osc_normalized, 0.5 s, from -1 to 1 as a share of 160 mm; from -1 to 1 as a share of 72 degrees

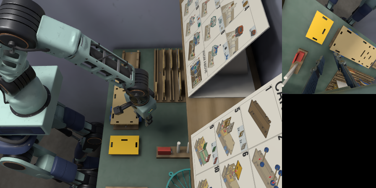R 441 -22 89, 0 16 -99, -69 71 12, 38. Base. Camera 515 -562 1024, -8 57 -82, 100 3 -7

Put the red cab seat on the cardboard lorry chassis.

[0.360, -0.522, 0.019, -0.086, 0.038, -0.453, 0.72, 0.000, 0.000, 0.000]
